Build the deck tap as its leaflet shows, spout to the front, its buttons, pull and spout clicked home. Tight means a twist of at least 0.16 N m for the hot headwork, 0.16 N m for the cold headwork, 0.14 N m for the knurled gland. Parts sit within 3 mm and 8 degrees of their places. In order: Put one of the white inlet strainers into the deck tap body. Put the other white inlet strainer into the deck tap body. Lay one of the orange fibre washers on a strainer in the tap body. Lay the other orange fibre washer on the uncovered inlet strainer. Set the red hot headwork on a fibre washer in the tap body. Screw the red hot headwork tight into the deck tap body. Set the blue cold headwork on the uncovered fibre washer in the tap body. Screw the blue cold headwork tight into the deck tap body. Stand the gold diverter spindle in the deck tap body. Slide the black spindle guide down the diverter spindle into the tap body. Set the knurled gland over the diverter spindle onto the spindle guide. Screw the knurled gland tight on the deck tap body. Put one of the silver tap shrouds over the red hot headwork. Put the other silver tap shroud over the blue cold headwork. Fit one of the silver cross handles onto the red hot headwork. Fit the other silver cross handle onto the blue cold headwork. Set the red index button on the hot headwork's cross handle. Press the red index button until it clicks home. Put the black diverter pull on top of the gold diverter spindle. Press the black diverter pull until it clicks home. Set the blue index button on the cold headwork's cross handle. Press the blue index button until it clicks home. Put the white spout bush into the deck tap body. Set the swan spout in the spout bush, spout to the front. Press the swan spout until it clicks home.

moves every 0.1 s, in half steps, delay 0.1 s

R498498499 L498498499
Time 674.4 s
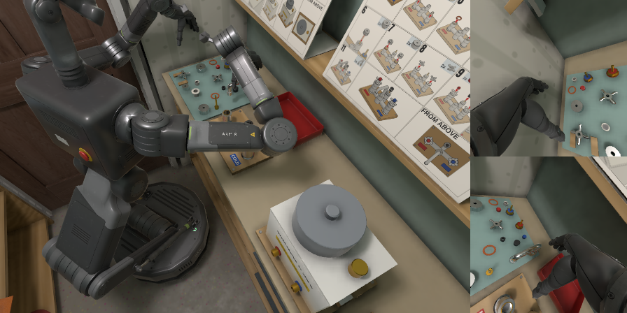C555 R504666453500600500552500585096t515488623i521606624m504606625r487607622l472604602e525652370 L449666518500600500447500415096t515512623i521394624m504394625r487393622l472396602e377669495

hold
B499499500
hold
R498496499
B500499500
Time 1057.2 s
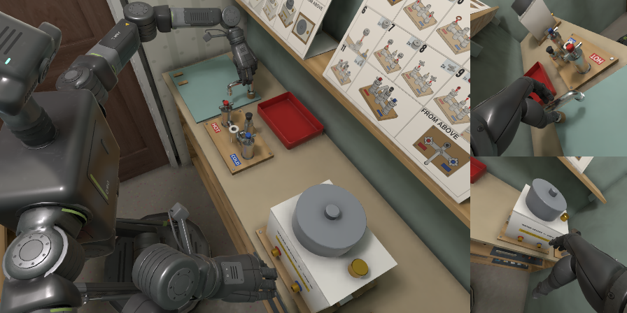C555 R500653280500600500599500517096t515488623i521606624m504606625r487607622l472604602e444626207 L506683469508600504455500589023t515471625i524434625m506433625r490460566l479461560e421625472

Lt500495500i500505500m500504500
Lt500500499i500506500m500504501
Li500501499m500505500
Lt500500499i500500499m500505500
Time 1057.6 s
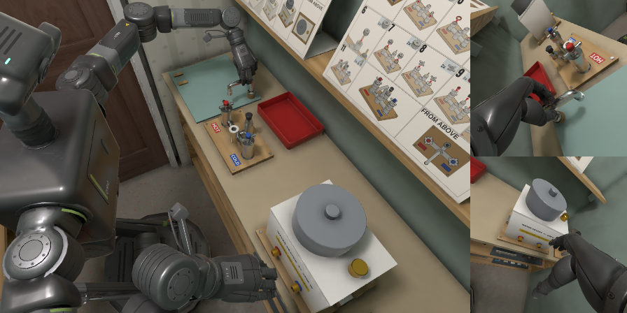C555 R500653280500600500599500517096t515488623i521606624m504606625r487607622l472604602e444626207 L506683469508600504455500589016t515469625i524439626m506438626r490460566l479461560e421625472

Lt500494499i499504499m500502499
Lt501481494i498511497m499507496r500500498l500500498
Lt503471489i498515495m499512494r500500497l501500497
Lt504468487i497516494m499514493r500500497
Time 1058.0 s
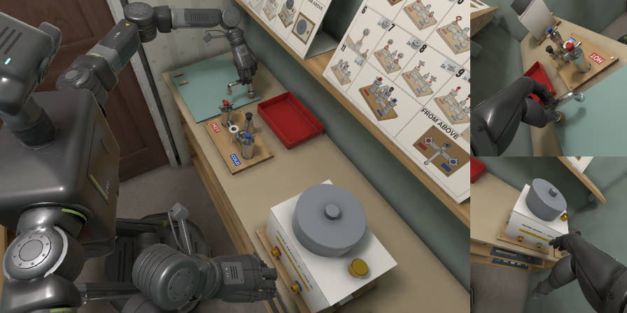C555 R500653280500600500599500517096t515488623i521606624m504606625r487607622l472604602e444626207 L506683469508600504455500589013t515468624i523441625m506440625r490460565l478461558e421625472

Lt504470487r500500497l501499497
Li497516494r500500497
Lr500500497l500500498
Li498517493r500500497l500500498
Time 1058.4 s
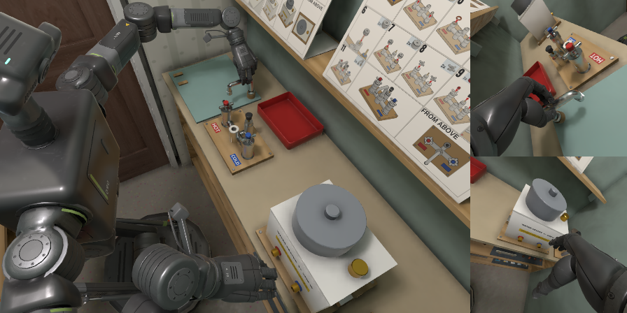C555 R500653280500600500599500517096t515488623i521606624m504606625r487607622l472604602e444626207 L506683469508600504455500589012t515467624i523441626m506440625r490460561l479460555e421625472

L499494498
L499488498r500499497l500499498
L498484499
L498480499
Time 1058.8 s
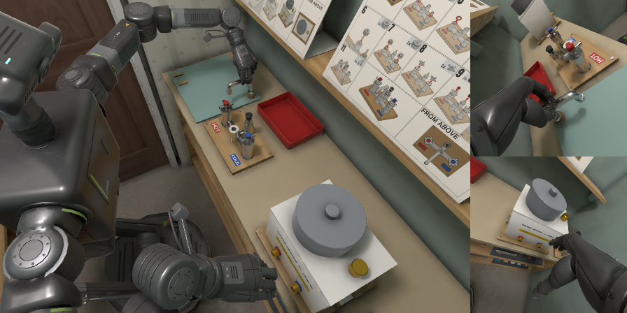C555 R500653280499600500599500517096t515488623i521606624m504606625r487607622l472604602e444626207 L506683469508600504455500589012t515467624i525441625m506440625r490460558l479460553e421625472

L499478498r499499499l500499499
L499476498
L499472498
L499468496r500498499
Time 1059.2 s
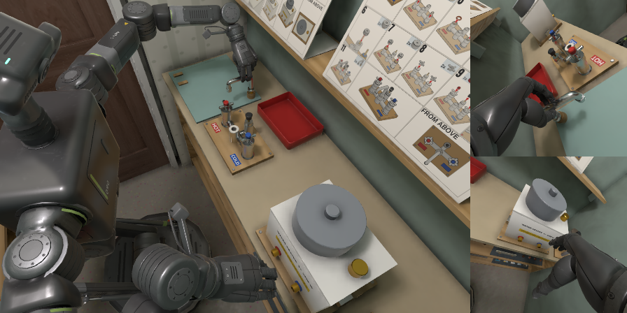C555 R500653280500600500599500517096t515488623i521606624m504606625r487607622l472604602e444626207 L505679469508600504455500589012t515467624i525441625m506440625r490458557l478459551e420624472

L498458494
L493452477
L484446448e475480508
L476448421501500502500e467480508
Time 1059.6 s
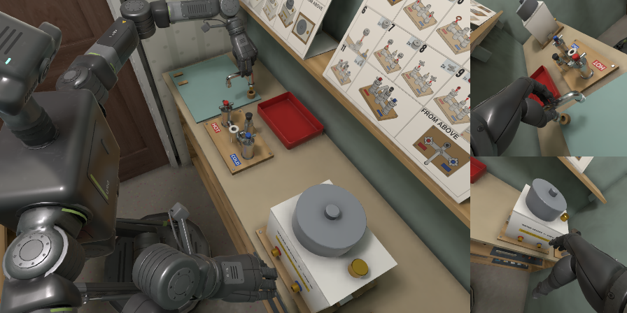C555 R500653281499600500599500517096t515488623i521606624m504606625r487607622l472604602e444626207 L505672467508600504455500589012t515467624i525441625m506440625r490457556l478458551e419622472

L469456405499498502500e467488508
L469468397e470494505
L468478395497498503500e478494503
L470482394
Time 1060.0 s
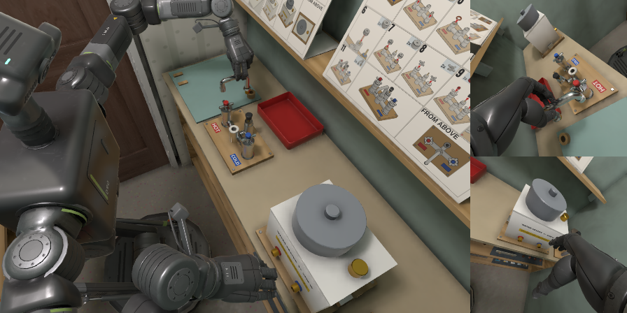C555 R500652280500600500599500517096t515488623i521606624m504606625r487607622l472604602e444627207 L499663446507600503454500589012t515467624i525441625m506440625r490457556l478458551e411619474

L470486394499498502500
L470490392499498502500
L468496395
L471500404496500501500
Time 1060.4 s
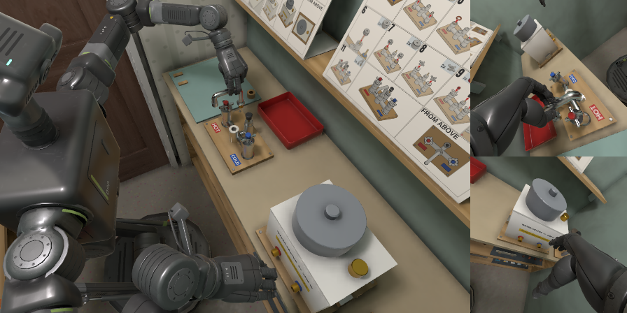C555 R500653280499600500599500517096t515488623i521606624m504606625r487607622l472604602e444627207 L494661427505600503453500588012t515467624i525441625m506440625r490457556l478458551e410618474

L475504418t505471488i496518493e510490497
L483510443e510492497
L490516467e506496498
L496518487
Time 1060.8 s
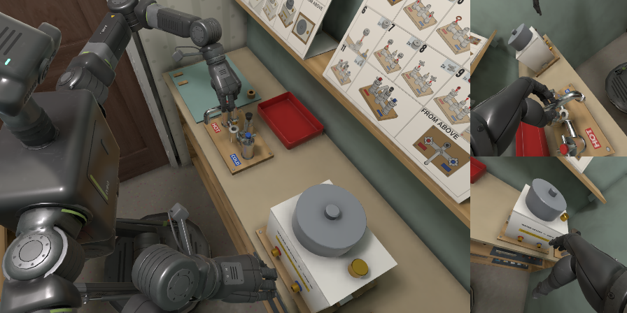C555 R500652280500600500599500517096t515488623i521606624m504606625r487607622l472604602e444626207 L489662410505600502453501588012t515468624i525442626m506440625r490457556l478458551e413617473

hold
hold
hold
L500504500499498502500
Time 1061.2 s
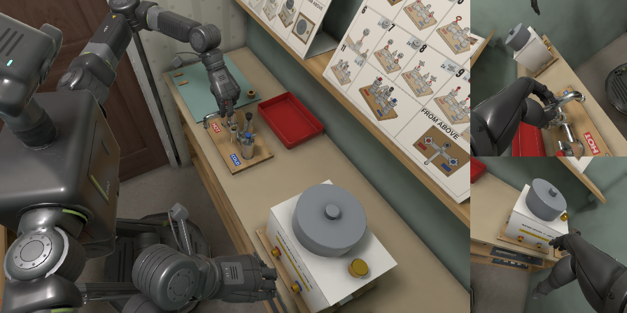C555 R500653280500600500599500517096t515488623i521606624m504606625r487607622l472604602e444627207 L489665409505600501453501588012t515468624i526442626m506440625r490457556l478458551e413617473

L502510499499496504500
L504510501499496504500
L503504503
L499500502
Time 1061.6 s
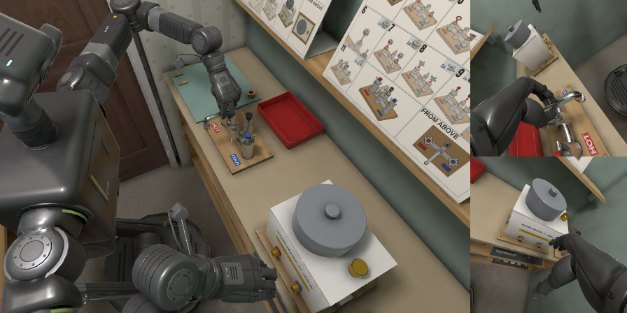C555 R500653280500600500599500517096t515488623i521606624m504606625r487607622l472604602e444627207 L489666409502600501451500587012t515468624i526442626m506440625r490457556l478458551e414617473

Lt505470487i495518492m499513494
L497498497
L499498496
L501500498
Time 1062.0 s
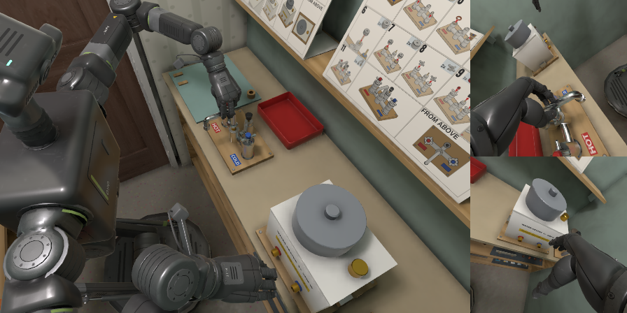C555 R500653280500600500599500517096t515488623i521606624m504606625r487607622l472604602e444627207 L489667408502600501451500587012t515468624i525442626m506440625r490457556l478458551e414617473

hold
L503498503
L501498504
L497498503
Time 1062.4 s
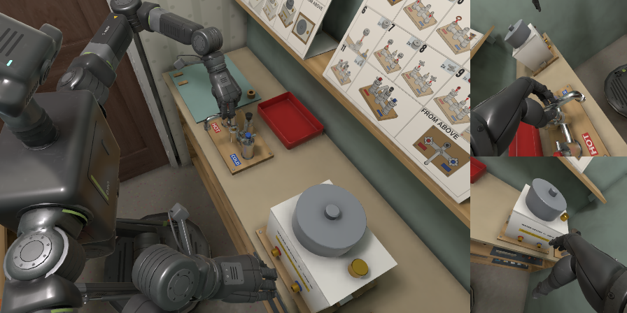C555 R500653280500600500599500517096t515488623i521606624m504606625r487607622l472604602e444627207 L489667409502600501451500587012t515468624i525442626m506440625r490457556l478458551e414618473

hold
L497498497
hold
L501500498
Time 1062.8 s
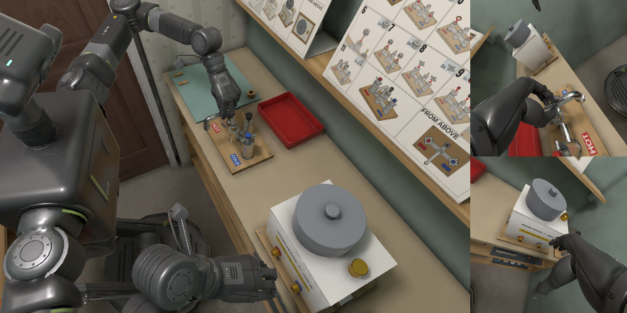C555 R500653280500600500599500517096t515488623i521606624m504606625r487607622l472604602e444627207 L489667409502600501451500587012t515468624i525442626m506440625r490457556l478458551e414618473

L500502500i495519491m499512494
L501502502
hold
hold
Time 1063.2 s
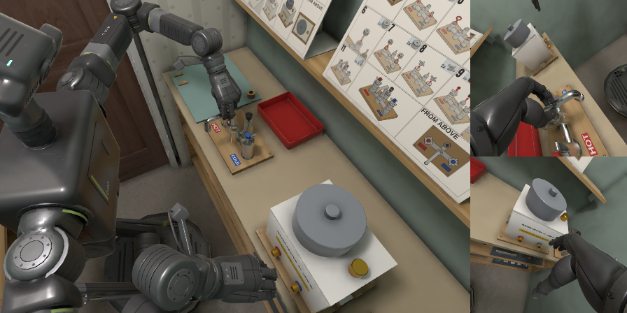C555 R500653280500600500599500517096t515488623i521606624m504606625r487607622l472604602e444627207 L489668409502600501451500587012t515468624i522441625m506440625r490457556l478458551e414618473

hold
L500506500
L500514500
L498516501
L500512500t504477492i499515494m500508497
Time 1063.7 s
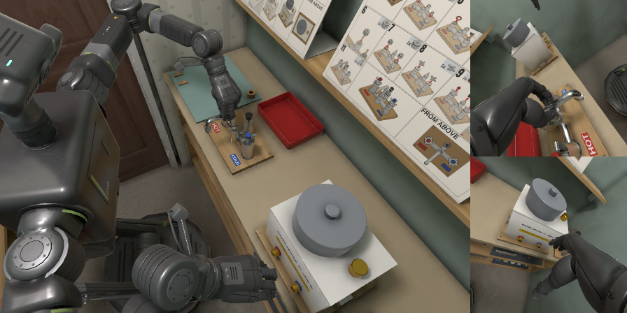C555 R500653280500600500599500517096t515488623i521606624m504606625r487607622l472604602e444627207 L489669409502600501451500587012t515468624i522441625m506441625r490457556l478458551e414618473

Lt501492498i500505498m500503499
L500500500500502500500t500501500i499499500m500499500
Lt500501500i499499500
Lt500501500i499498500m500498500
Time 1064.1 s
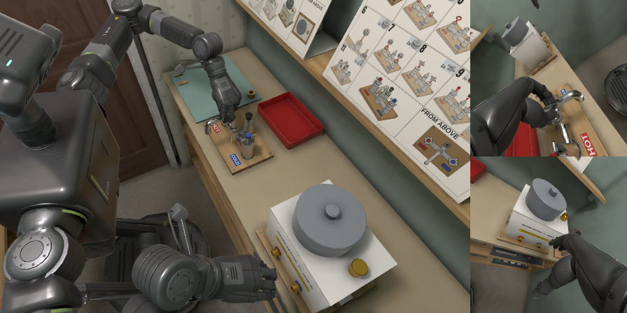C555 R500653280500600500599500517096t515488623i521606624m504606625r487607622l472604602e444627207 L489671409502600501452500588016t515470625i523439626m506439625r490457556l478458551e414619473

Lt500502500i499498500m500498500
Lt500505500i499494500m500495500r500501501l500501501
Lt500504500i501495500m500495500r500500503l500501504
Lt500502500r500502506l500501503
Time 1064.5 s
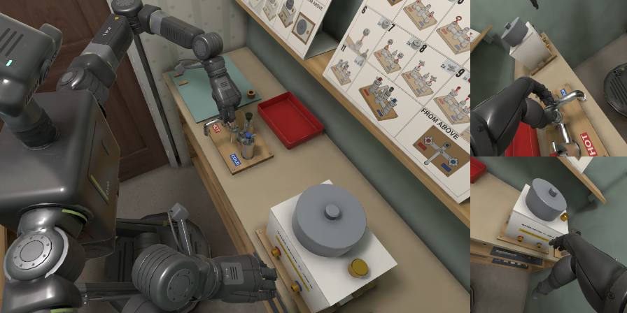C555 R500653280500600500599500517096t515488623i521606624m504606625r487607622l472604602e444627207 L489671409502600501452500588021t515472625i522436626m506436625r490457556l478459551e414619473

Lr500501503l501502503
Lr500503504l501502503
Lr500502504l501501503
hold
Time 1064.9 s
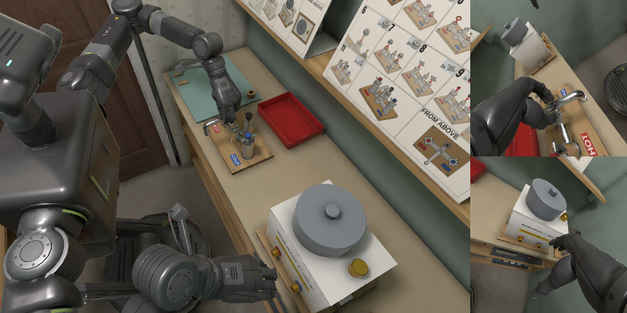C555 R500653280500600500599500517096t515488623i521606624m504606625r487607622l472604602e444627207 L489671409502600501452500588026t515474625i523433626m506433625r490459561l479461556e414619473

Lr500500502l500500502
L502500501t500496499i500502499m500501499r500499502l500500502
L508500506500502500500t500492498i500504499m500503499r500499499l500499500
L513506509501504502500t500498500i500501500m500501500r500499501l500500501
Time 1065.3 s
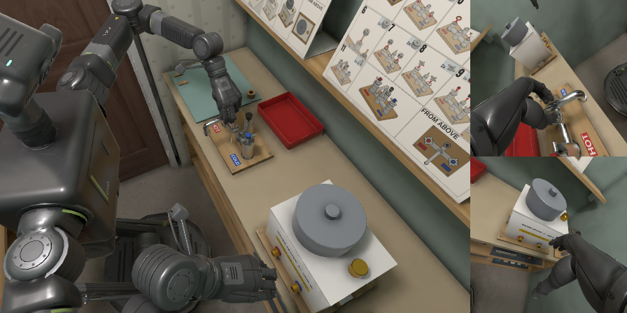C555 R500653280500600500599500517096t515488623i521606624m504606625r487607622l472604602e444627207 L489671409502600501452500588023t515472624i523434625m506433625r490460566l479461559e414619473

L518516511499504502500t500496500i500502500m500502500r500500499l500500499
L522530512499504502500t500503501i501498501m500500501r500500501l500500501
L524542511
L520546511501502502500t500497500i500505500m500504500
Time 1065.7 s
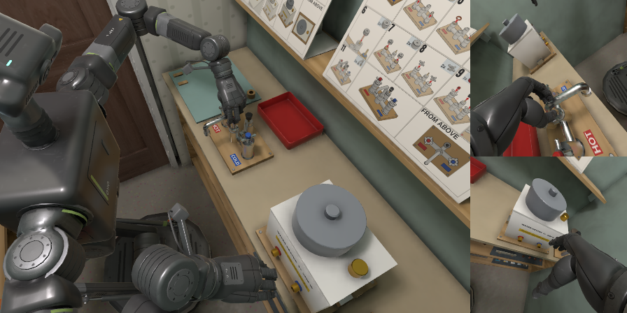C555 R500653280500600500599500517096t515488623i521606624m504606625r487607622l472604602e444627207 L493676411501600500455500589020t515470624i524435626m506435625r490460565l478461559e417620472

L513546509500502500500m500505500e517504495
L507538504m500505500e510502497
L505526503t500498499i500501499m500501499e508506498
L502518501t501489496i499505498m500504497r500500498l501500498
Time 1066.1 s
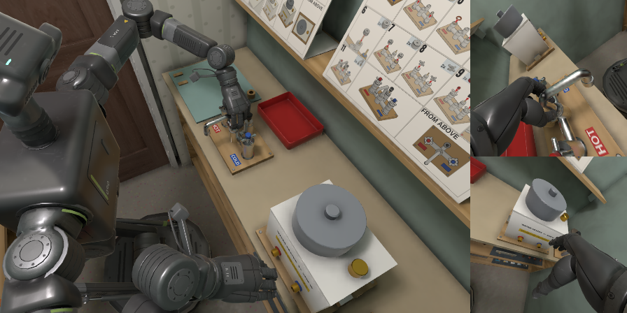C555 R500653280500600500599500517096t515488623i521606624m504606625r487607622l472604602e444627207 L496684413500600500455500590013t516468624i523440625m506440625r490460566l478461560e421621471

L502510501t502480493i499509497m499507496r500500497
L502508499t502475490i498512496m499510496r500500497l501500497
L500512500t503473489i498514495m499511496r500500497
L500514500m500509496r500500497l501500497
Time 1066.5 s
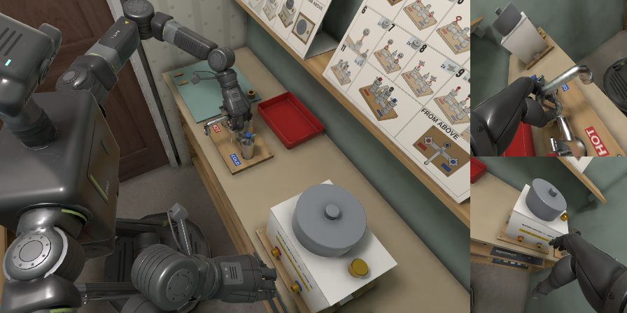C555 R500652280500600500599500517096t515488623i521606624m504606625r487607622l472604602e444627207 L496686413501600500455500589009t516466623i524441625m506442623r490460563l479461557e421622471

L502518499t502475489i497512495m500508496r500500497
L502520499t502477491i497511496m500507497r500500497l500500498
L500522500t502479492i498509497m500506497r500500497l500500498
L500522500t502479492m500505498l500499498
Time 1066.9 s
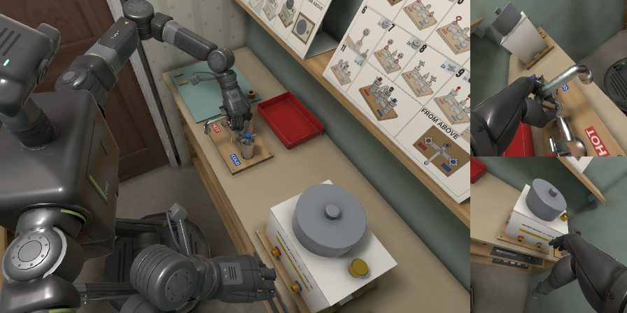C555 R499652280500600500599500517096t515488623i521606624m504606625r487607622l472604602e444627207 L496687413501600500455501589009t515466623i523442624m506443623r490460559l479461554e422623471

L500524500t502480492i498508497r500499498l500499498
Lt502480493i498507497m500504498
L500522500t502480493r499499499l500499499
Lt502478492i498508497m500505498r499499499
Lt503475490i498509497m499506498l500499499
Lt503474490i498510497r500498499
Lm500507498
L500516500
L500510500t502480493i499507498m500505498
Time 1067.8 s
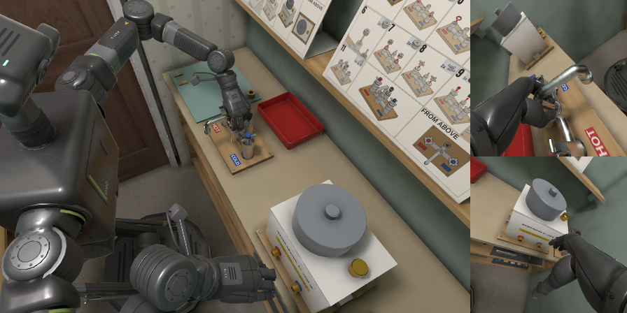C555 R499652280500600500599500517096t515488623i521606624m504606625r487607622l472604602e444627207 L496687413501600500455501589009t515467624i523442624m506444622r490457556l478459551e422623471

L500502500t501493498i499502499m499502499
L500496500t500501500i500499500m499500500
L500494500t500501500i500499500m500499500
L500492500t500502500i500498500m500498500
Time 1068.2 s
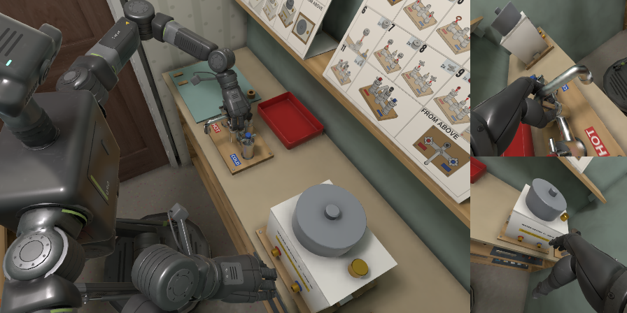C555 R500653280500600500599500517096t515488623i521606624m504606625r487607622l472604602e444627207 L496687413500600500455500589011t515468624i523441624m505443623r490457556l478459551e422623471

L498486501t500502500i500498500m500497500
L498480499i500498500
L496468499t500502500i500498500m500498500r500501501l500500501
L493452498i500497500m501496501r500500503l501502503
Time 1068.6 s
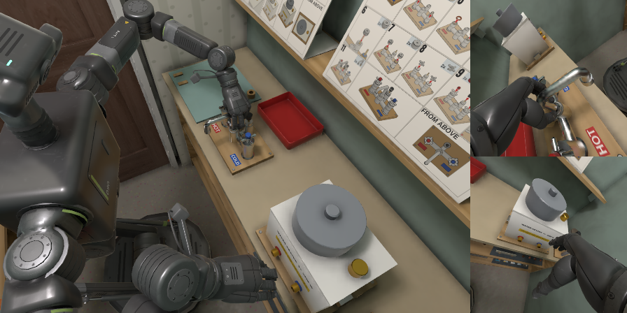C555 R500652280500600500599500517096t515488623i521606624m504606625r487607622l472604602e444627207 L496684413500600500455500590016t515471624i524439624m505440623r490457556l478459551e421622471

L488430493i500497501m501496502r500501505l501502505
Re499500498 L480416489t500503501i500495501m501494502r500501503l500501503e484472503
L471406486t500508501i500490501m500490501r500503504l500500502e480470502
L464404484t500513500i500486500m500486500r500502504l500500502e476474503
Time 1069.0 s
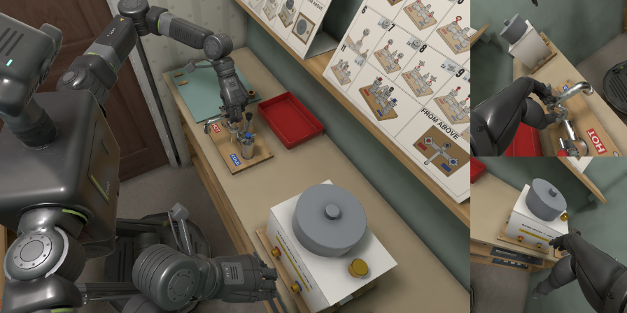C555 R500653280499600500599500517096t515488623i521606624m504606625r487607622l472604602e444627207 L494672411501600500455500589023t515473624i524435625m506435625r490458560l479460555e418619472

L459410481i500489500m500489500e476478503
L456418478r500500502l500500502e480482502
L456434480t500502500r500500502e482486501
L463452482l500500502e485488500
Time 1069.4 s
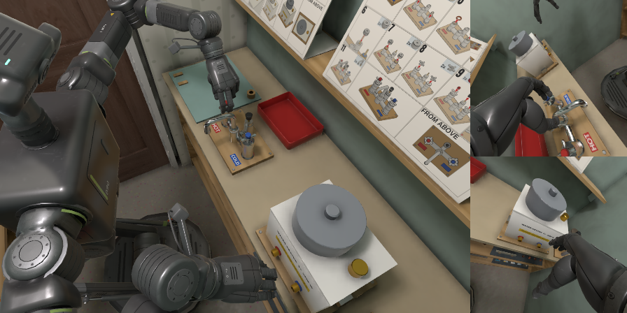C555 R500652280500600500599500517096t515488623i521606624m504606625r487607622l472604602e444626207 L486653408501600500455500589049t515485624i524421625m506422625r490460564l478461557e413614473

L476472489r500499501
L485486492l501500501
hold
hold
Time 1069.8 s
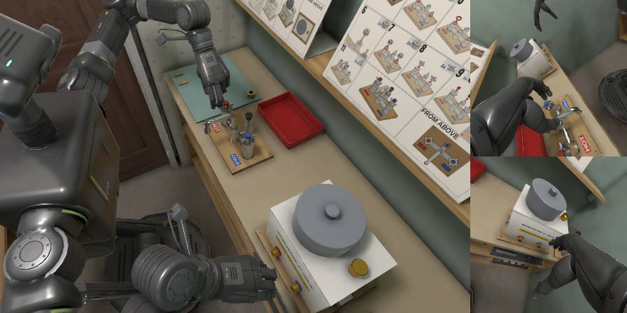C555 R500652280500600500599500517096t515488623i521606624m504606625r487607622l472604602e444627207 L480646405501600500455500589050t515486624i524421625m506421625r490460566l479461559e411612473

hold
hold
hold
hold
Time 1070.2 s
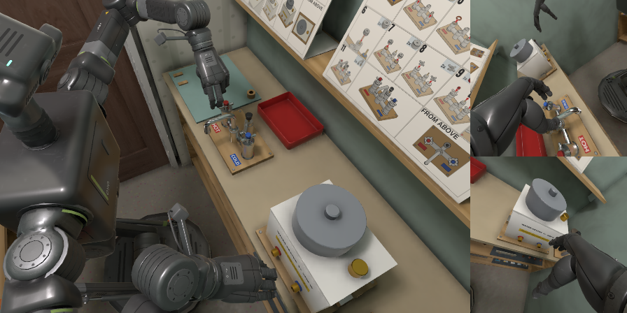C555 R500652280500600500599500517096t515488623i521606624m504606625r487607622l472604602e444627207 L480646405500600500455500589050t515486624i524421625m506421625r490460566l479460559e411612473

hold
hold
hold
hold
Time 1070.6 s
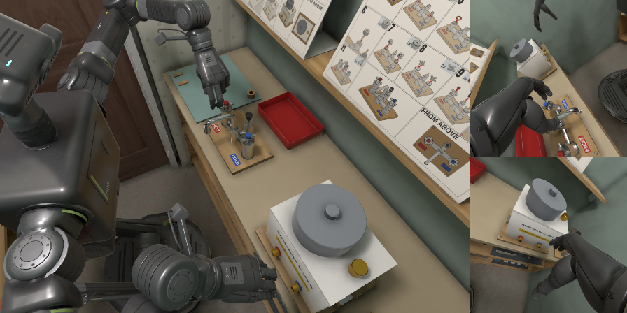C555 R500653280500600500599500517096t515488623i521606624m504606625r487607622l472604602e444627207 L480646405500600500455500589050t515486624i524421625m506421625r490460566l479460559e411612473

done
